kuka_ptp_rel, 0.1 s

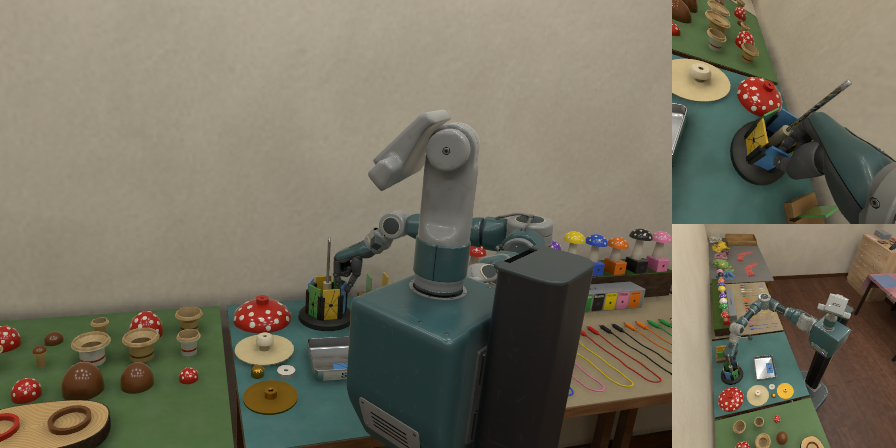R joints 110 79 -115 99 101 -44 -9, 551 -344 101, 6 7 -100, 90 42 9, 0, tips 15 38 125, 16 56 126, 7 44 68, -10 42 61, -21 41 55. Torso joints 593. Base. Camera -314 581 653, 67 -68 -29, -70 -71 5

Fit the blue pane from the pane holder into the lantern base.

SET_thumb({thumb_x 0.0, thumb_y -1.5, thumb_z -0.1})
SET_index({index_x -1.1, index_y 1.8, index_z 0.0})
